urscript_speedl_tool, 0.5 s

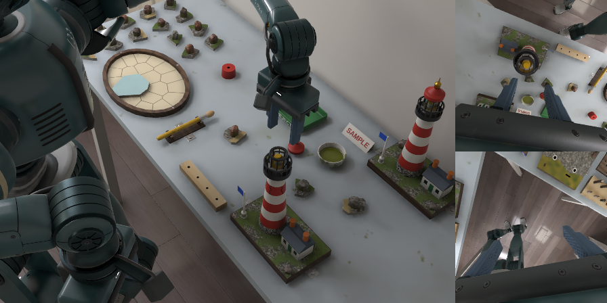R -151 674 345, 0 100 0, -26 0 -97, 110. L 102 765 765, 0 100 1, -66 -1 75, 48. Base. Camera 1850, 0 73 68, 100 1 0

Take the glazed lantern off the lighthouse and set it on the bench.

speedl(in_tool([0.000, 0.000, 0.000, 0.00, 0.00, 0.00]), a=5) # right
rq_move(0) # right
speedl(in_tool([0.045, -0.026, 0.072, 0.00, 0.00, 0.00]), a=5) # left
rq_move(143) # left
set_base([0.000, 0.000, 0.000])
